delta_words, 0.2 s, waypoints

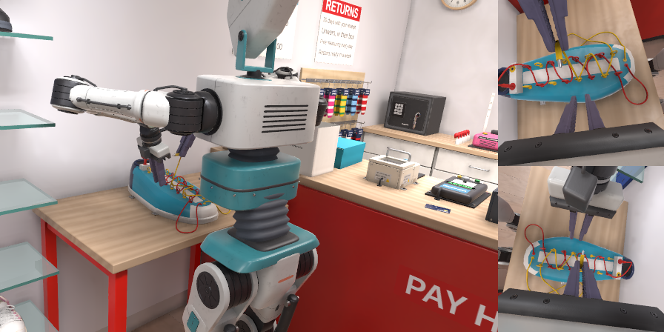R -215 376 1473, -36 93 -4, -72 -25 64, 7. L -277 469 1401, 12 93 36, 73 16 -66, 20. Base. Camera 1357, 3 26 96, 100 -10 0

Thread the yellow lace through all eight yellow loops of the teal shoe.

R right 18 up 43 away 19 tipaway 1 tipleft 1 close 7 L right 0 tipaway 0 B500500500
